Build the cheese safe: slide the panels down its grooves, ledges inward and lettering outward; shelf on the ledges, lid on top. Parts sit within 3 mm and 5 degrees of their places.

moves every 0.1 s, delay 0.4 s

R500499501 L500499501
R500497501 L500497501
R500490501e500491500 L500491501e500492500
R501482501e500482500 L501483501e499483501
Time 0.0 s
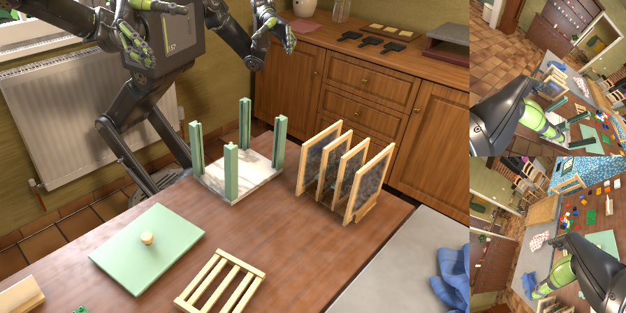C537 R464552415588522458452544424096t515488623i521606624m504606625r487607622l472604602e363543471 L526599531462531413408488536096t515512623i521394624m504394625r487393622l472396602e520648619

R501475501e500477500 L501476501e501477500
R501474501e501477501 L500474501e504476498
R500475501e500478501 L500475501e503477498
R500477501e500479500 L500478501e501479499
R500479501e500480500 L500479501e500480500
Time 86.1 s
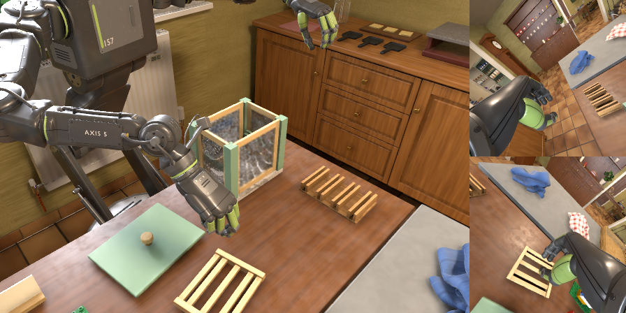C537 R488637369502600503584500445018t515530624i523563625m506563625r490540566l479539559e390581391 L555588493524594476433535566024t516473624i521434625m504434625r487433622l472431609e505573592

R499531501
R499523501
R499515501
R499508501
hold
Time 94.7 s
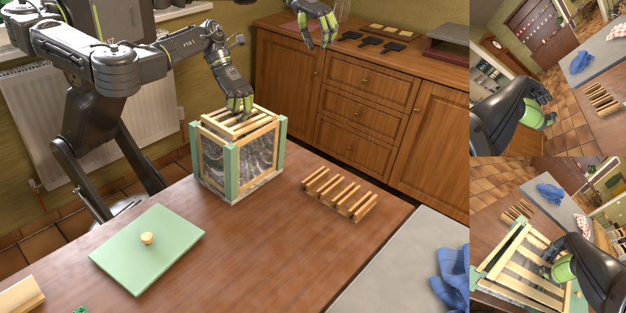C537 R499624459497600495568499427009t515533624i524557625m506558625r490543556l478542551e435574420 L555588493524594476433535566024t516473624i521434625m504434625r487433622l472431609e505574592

hold
hold
R498503499499499499500
R498510499
R498519499
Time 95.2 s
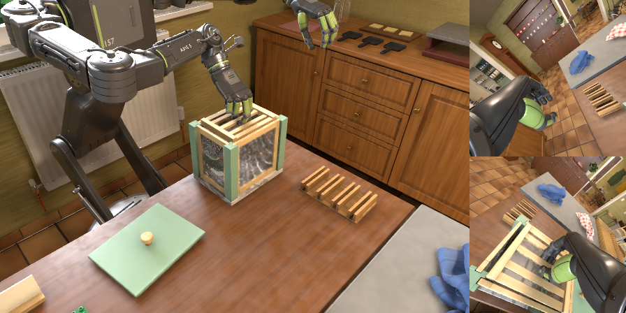C537 R499626459500600499568499427009t515533624i524557625m506558625r490543556l478542551e434576418 L555588493524594476433534566024t516473624i521434625m504434625r487433622l472431609e505574592

R499525499t501513496
R498529500e499513503
R498529500e499514504
R498527500e499514504
R498524500e499512504
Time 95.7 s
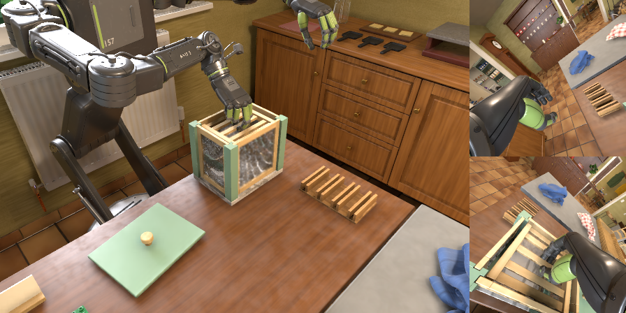C537 R499632459501600498569498427009t516533624i524557625m506558625r490543556l478542551e433579418 L555588493524594476433535566024t516473624i521434625m504434625r487433622l472431609e505574592

R499516500
R498511500
R498507500
R499504500
R499501500
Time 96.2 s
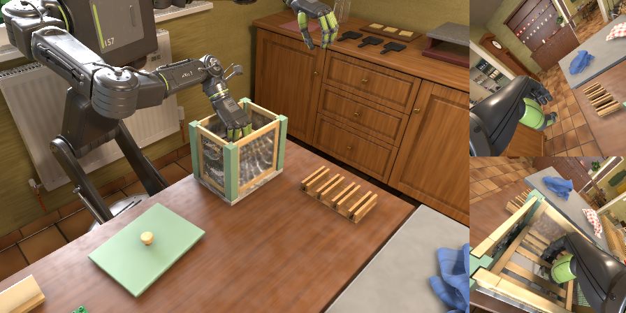C537 R499647459501600498569498427009t515533624i524557625m506558625r490543556l478542551e432586420 L555588493524594476433535566024t516473624i521434625m504434625r487433622l472431609e505573592

hold
hold
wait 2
Rt501507498i499496498m500497498
R498499500t499500500i500499500m500499500
Rt500498500i500502500m500502500
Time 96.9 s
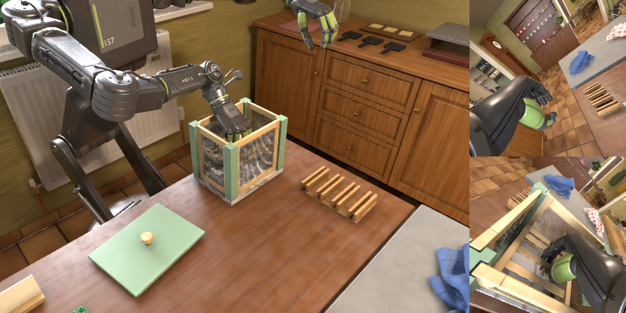C537 R499650459501600498569498427010t515533624i524557625m506558625r490543556l478542551e432588420 L555588493524594476433534566024t516473624i521434625m504434625r487433622l472431609e505573592

R498498500t500496500i500504500m500504500
hold
R499497500t500498500
R499491500t500501500i500503500m500503500r500499502l500499501
R499483500t500501500m500502500r500498504l501498503
R499471499r500499503l501497504
R499461499r500499506l500499504e503479495
R499456500r500499505l500500502e504475496
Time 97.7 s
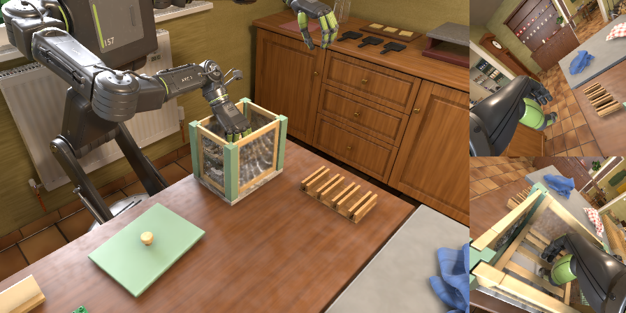C537 R499649459501600498568498427018t515529624i524562625m506562625r490543556l478542551e432588420 L555588493524594476433535566024t516473624i521434625m504434625r487433622l472431609e505573592

R499457500r500500504l500500502e503477497
R499462500r500500502l501500502e502482498
R498470500r500500502e502484499
R498479499l501500502
R499485499
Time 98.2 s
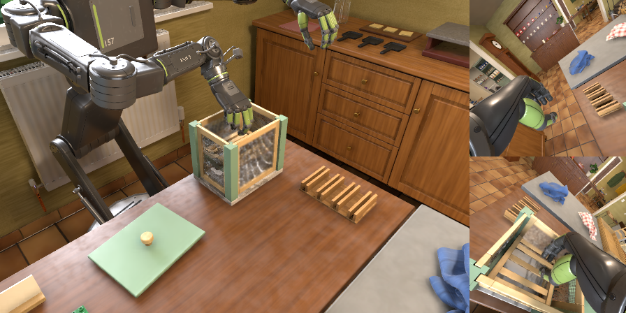C537 R499631459501600498569498427019t515530624i524564625m506564625r490541563l478540556e433580418 L555588493524594476433534566024t516473624i521434625m504434625r487433622l472431609e505573592

R499492500r500500501
Rl500500501
hold
hold
hold
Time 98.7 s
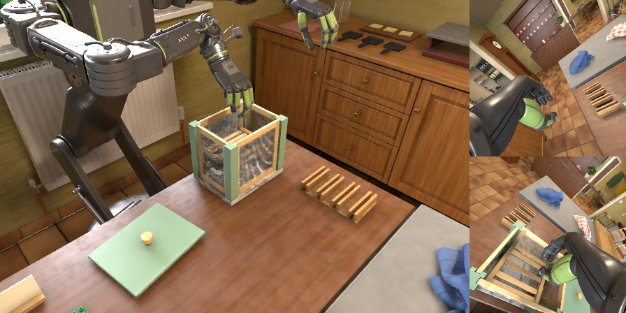C537 R499619459501600498569498427019t515530624i524564625m506564625r490541565l479540558e434572417 L555588493524594476433534566024t516473624i521434625m504434625r487433622l472431609e505573592

R498492499t500494500i500506500m500507500l501499501
R497485498500499499500t500486500i500514500m500514500
R492478491500496498500
R485477484500492498500
R477490474499487497500
R472506467499484496500
R469515464500483496500e444510460
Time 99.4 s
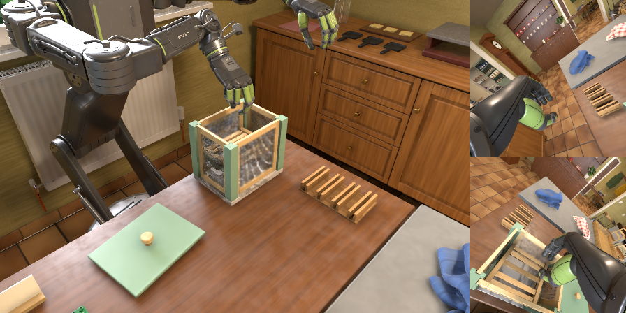C537 R499616459502600498569497428030t515525624i524569625m506570625r490541566l479539560e433571417 L555588493524594476433535566024t516473624i521434625m504434625r487433622l472431609e505573592

R468518464499482495500e437509464
R469518465499482495500e433509470
R469519466499482496500e430508476
R469519465499483496500e429504483
R469518464500483495500
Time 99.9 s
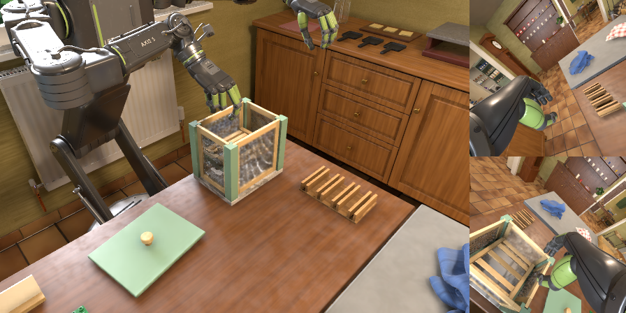C537 R487614445508600498584492446047t515516624i524578625m506578625r490541566l479539560e413571399 L555588493524594476433535566024t516473624i521434625m504434625r487433622l472431609e505573592

R470518464500483495500
R470519464499482495500
R470518465499482496500
R472517467500483496500e464488506
R478513474500486496500e476486504
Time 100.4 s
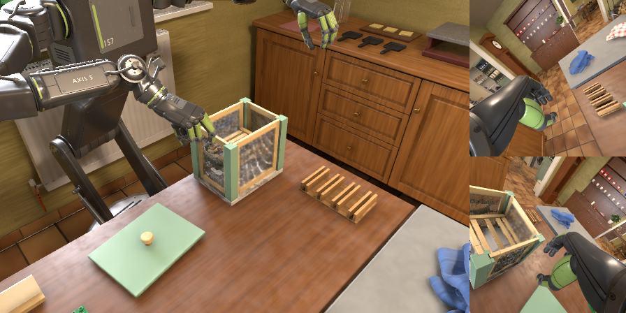C537 R471625426517599500596483477047t515516624i524578625m506578625r490541566l479539560e375574388 L555588493524594476433535566024t516473624i521434625m504434625r487433622l472431609e505573592

R484508480499490496500
R486507484499492497500
R486508484499492498500
R486509484499491498500
R484512482499490498500e490515505
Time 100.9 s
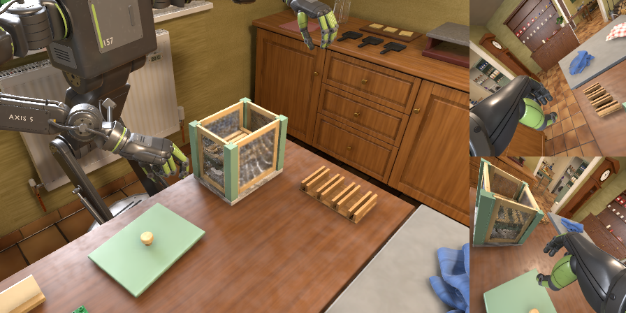C537 R456634408524597506597476507047t515516624i524578625m506578625r490541566l479539560e351569390 L554588493524594476433535566024t516473624i521434625m504434625r487433622l472431609e505573592

R483513481499490497500e490516505
R483515482500490497500e496513503
R486522484499491497500e503515501
R489531487499492498500
R492532493
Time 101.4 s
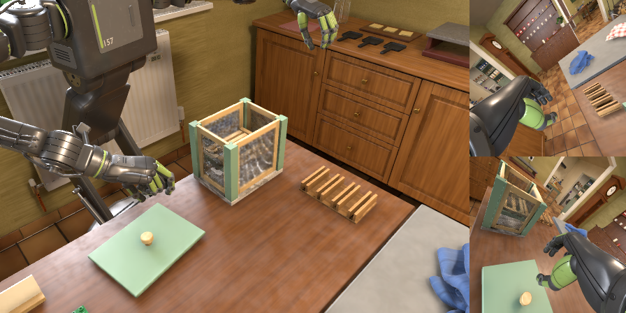C537 R449640398527596508593472523047t515516624i524578625m506578625r490541566l479539560e345571393 L555588493524594476433534566024t516473624i521434625m504434625r487433622l472431609e505574592

R497526498500498499500
R499518501
R499511501
hold
hold
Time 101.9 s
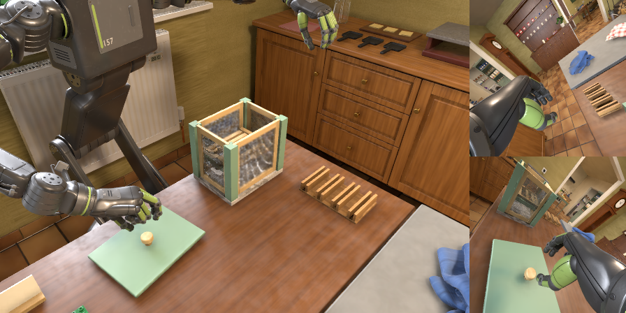C537 R442654390529595512588469536047t515516624i524578625m506578625r490541566l479539560e346579393 L555588493524594476433534566024t516473624i521434625m504434625r487433622l472431609e505573592

hold
hold
hold
R500499501
hold
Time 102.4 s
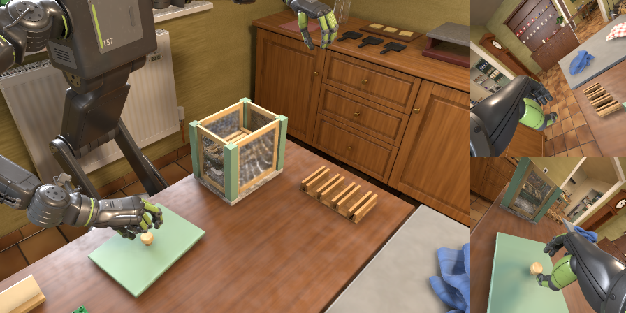C537 R442659390530595512588468536047t515516624i524578625m506578625r490541566l479539560e347583394 L555588493524594476433534566024t516473624i521434625m504434625r487433622l472431609e505573592

hold
R500500501
R500503502e499506502
R501506503499500500500e501509502
R500511502499500501500e503511502
R500514502e503513503
R500515502e504514503
R500513501e503512503
R500509501
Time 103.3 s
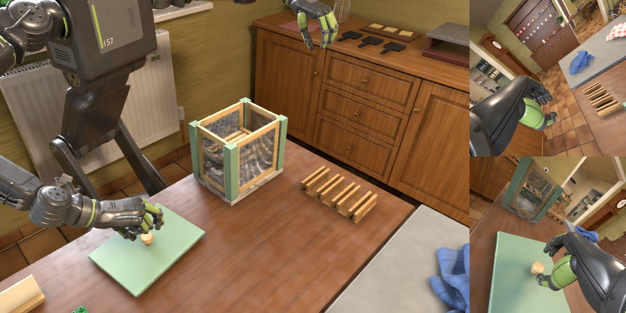C537 R442661390529595511588468536047t515516624i524578625m506578625r490541566l479539560e348585394 L555588493524594476433534566024t516473624i521434625m504434625r487433622l472431609e505573592

R499505500
hold
hold
Rt499497501
hold
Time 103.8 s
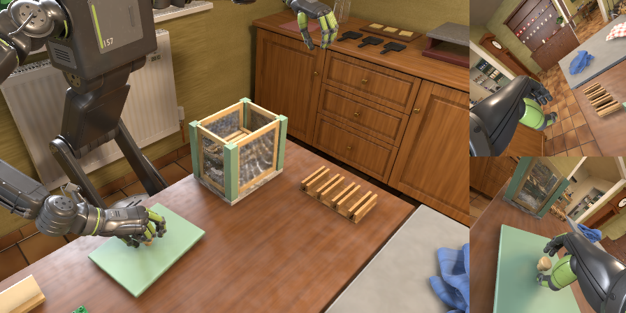C537 R443668391529595511588469536046t515517624i524578625m506578625r490541566l479539560e349591395 L554588493524594476433534566024t516473624i521434625m504434625r487433622l472431609e505574592

R500504502t499504501i500495500m500495500
hold
Rt499504500i500495500m500495500
Rt499504500i500495500m500495500
Rt499504500i500495500m500495500
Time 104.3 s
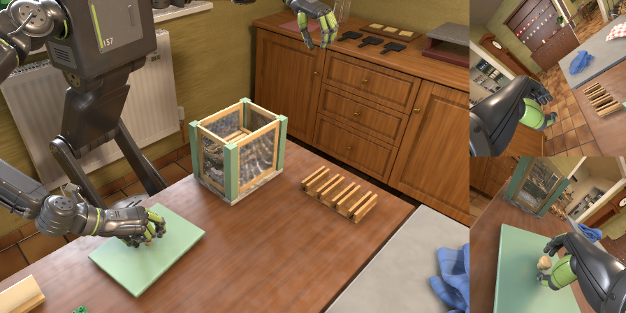C537 R443668390528595511588470536045t516518624i524578625m506578625r490541566l479539560e349591395 L555588493524594476433535566024t516473624i521434625m504434625r487433622l472431609e505574591

Ri500495500m500495500
Rt500503500i500495500m500495500
Rt500503500i500495500m500495500
Rt500498500i500495500m500495500
Rt500499500i500499500m500499500
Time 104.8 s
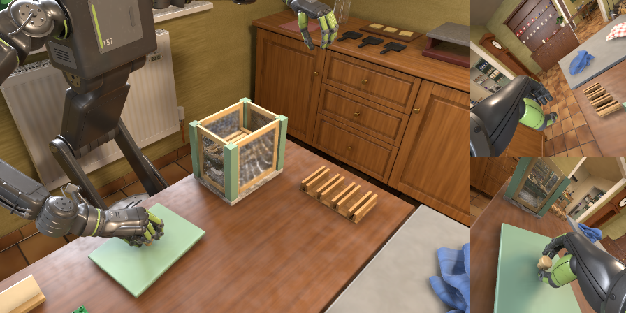C537 R443668390528595511588470537029t515525624i524569625m506569625r490541566l479539560e349591395 L555588493524594476433534566024t516473624i521434625m504434625r487433622l472431609e505574591

Rt501506499i499497499m500497499r500500499l500500499
Rt501515496i498494498m500495497r500500497l500500497
Rt502520494i498491497m500492496l501500497
Rt502518495r500500497
Ri499490497m500491497r500500497l501501497
hold
Rr500500497
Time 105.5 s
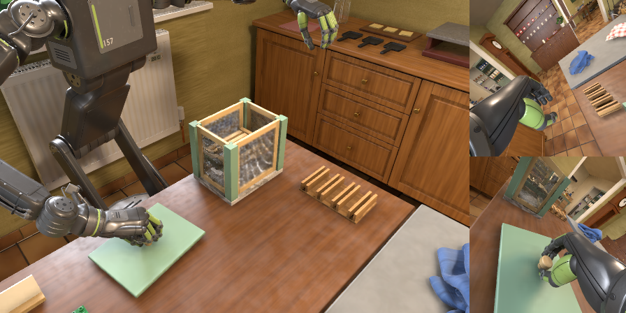C537 R443669390529595511588469537022t515528624i524565625m506564625r490541565l479539559e349591395 L555588493524594476433535566024t516473624i521434625m504434625r487433622l472431609e505574592

R499499501r500500497l500500498
R499495502
R499488501r500501497l500500498
R500476500
R500466500
R500455501r500501499l500501499
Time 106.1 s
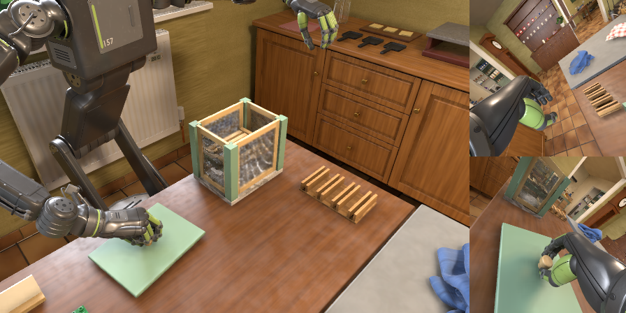C537 R443669391529595511588469537020t515529623i524565625m506564625r490540559l479540554e349591396 L555588493524594476433534566024t516473624i521434625m504434625r487433622l472431609e505574592

R500448501
R500445501
R500444501r499501499l500501499
R500443500
R501443502
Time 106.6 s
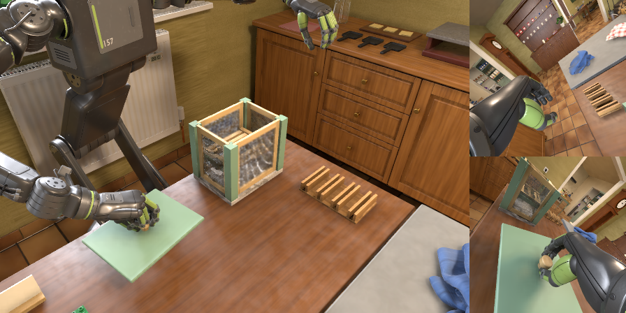C537 R443652391529595511588469537020t515529624i524565625m507564625r490542557l479540552e345584395 L554588493524594476433534566024t516473624i521434625m504434625r487433622l472431609e505573592

R507447510
R515454520500501500500
R524469531501502500500
R531483540501503499500
R534493544500503499500e528508491
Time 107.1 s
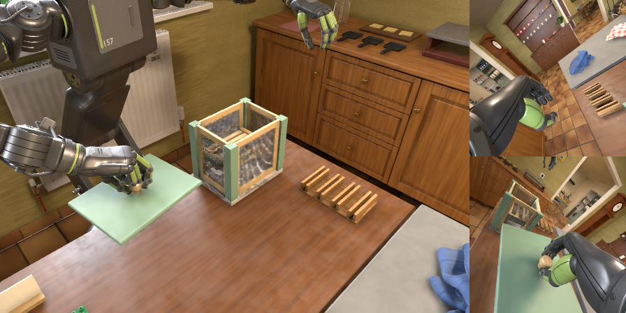C537 R443623391529595511588469537020t515529624i524564625m507564625r490542556l478541551e339573395 L554588493524594476433534566024t516473624i521434625m504434625r487433622l472431609e505573592

R534497544500503500500e534507490
R534498544500503500500
R534499544500503500500
R534498544501503499500
R533499544501504499500
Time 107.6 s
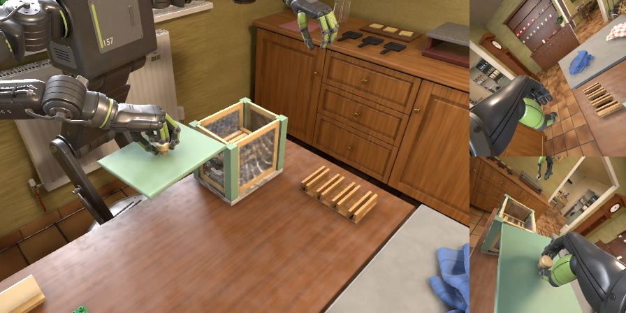C537 R458612410529595510589469533020t515529624i524564625m507564625r490543556l478541551e347574392 L555588493524594476433534566024t516473624i521434625m504434625r487433622l472431609e505573592

R533499543500504500500
R533499543500503500500
R532499541500503499500
R529499538500503499500e549510514
R525498533500502500500
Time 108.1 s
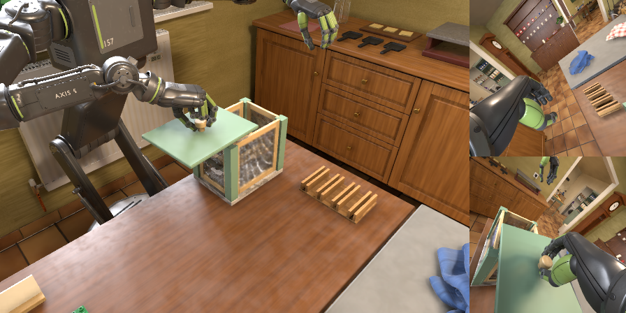C537 R478612433530595509591469528020t515529624i524564625m507564625r490543556l478541551e370580389 L555588493524594476433534566024t516473624i521434625m504434625r487433622l472431609e505574592

R521498528500502500500
R516501522
R511504516500501499500
R505505509
R501505503
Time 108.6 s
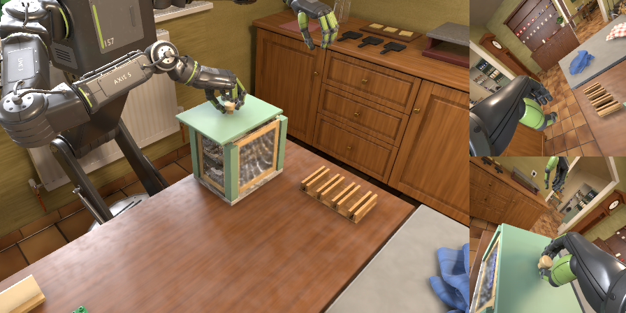C537 R494613454530595507592470523020t515529624i524564625m507564625r490543556l478541551e398587395 L555588493524594476433534566024t516473624i521434625m504434625r487433622l472431609e505573592

R499503500
R498500500
hold
hold
hold
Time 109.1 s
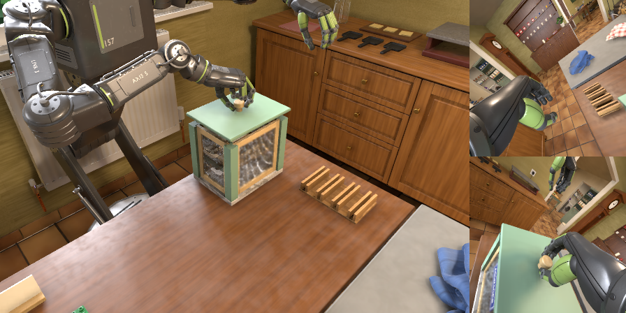C537 R499616460530595507593469522020t515529624i524565625m507564625r490543556l478541551e406590400 L555588493524594476433534566024t516473624i521434625m504434625r487433622l472431609e505574592

hold
R498498499
hold
R498498499
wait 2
R498502498
R499505497501500500500
R499506497
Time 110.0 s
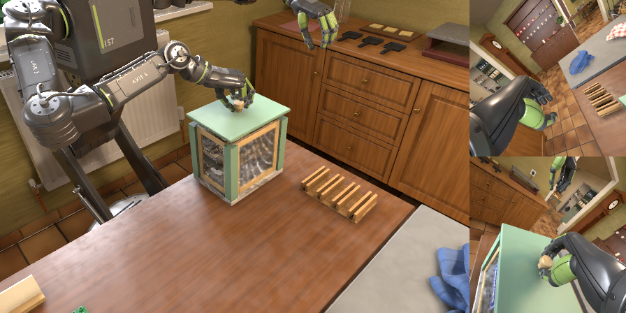C537 R499616459530595507592469522020t515529624i524565625m507564625r490543556l478541551e406591400 L555588493524594476433534566024t516473624i521434625m504434625r487433622l472431609e505574592

R498505498501499500500
R498505499
R498503500
R499502500
R499502500
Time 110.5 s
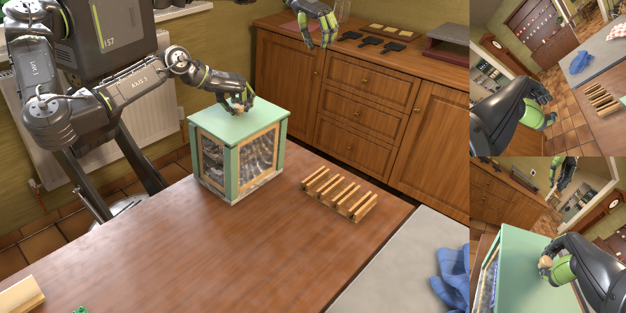C537 R499619459530595508592469522020t515529624i524565625m507564625r490543556l478541551e405592400 L555588493524594476433534566024t516473624i521434625m504434625r487433622l472431609e505574592

hold
hold
Rt500517495
hold
R498499499t500513496i499493498m499494497
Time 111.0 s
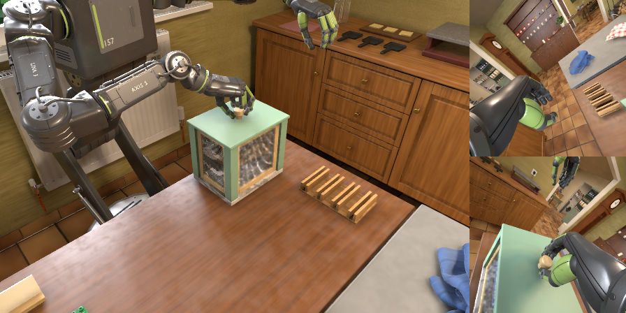C537 R499621459530595508592469523020t516529624i524564625m507563625r490543556l478541551e404593400 L555588493524594476433535566024t516473624i521434625m504434625r487433622l472431609e505574592

Rt500504499i500498499m500498499
Rt500499500i500501500m500501500
Rt500497500i500503500m501503500
Rt500495500i500505500m500505500
R499499500t499486500i500513500m500515500r500500503l500499504
Rt499485500i499511500m500512500r500499504l500499503
Rt499484501i499507500m500508500r500498507l501498506
Rt499487501r500499504l500500503
Rt500488501r500501503l500500503
